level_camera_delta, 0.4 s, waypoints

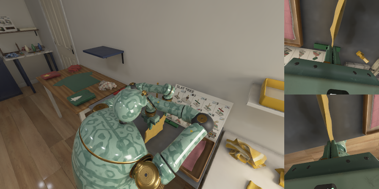R 44 656 602, 0 100 0, 74 0 -68, 2. L 166 656 734, 0 100 0, -73 0 68, 2. Base. Camera 789, -1 55 84, 100 1 0

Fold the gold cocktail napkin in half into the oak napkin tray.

R500474500500500500498 L500474500500499500498 B500500500
